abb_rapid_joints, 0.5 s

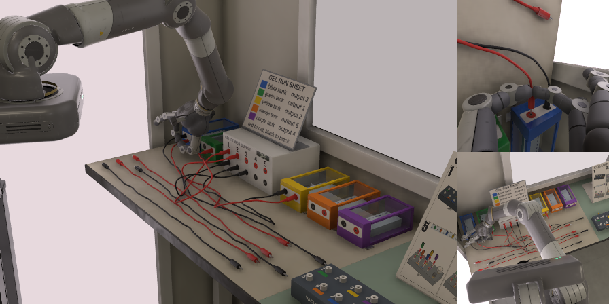R joints -29 77 22 71 15 46 -119, 416 566 820, -40 48 -78, -36 70 62, 0, tips 0 -13 158, 30 95 176, 0 8 160, -30 97 176. Torso joints 888. Base. Camera 293 -1493 1590, 13 92 -36, 99 -14 -1
MoveAbsJ [-29.0,77.2,22.4,71.2,14.8,46.1,-119.2], vmax, fine, tool0;
g_MoveTo 0.0;
Set_thumb [0.0,-13.3,157.6];
Set_index [30.3,95.2,175.8];
Set_middle [0.0,7.8,160.1];
Set_ring [-30.3,97.4,175.7];
Set_torso [887.7];
Set_base [0.0,0.0,0.0];

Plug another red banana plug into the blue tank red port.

MoveAbsJ [-28.4,76.7,23.2,72.6,16.1,42.1,-119.3], vmax, fine, tool0;
Set_thumb [0.0,-7.6,154.5];
Set_index [30.3,94.9,176.0];
Set_middle [0.0,-2.1,154.1];
Set_ring [-30.3,97.3,175.7];
Set_base [0.1,0.0,0.0];
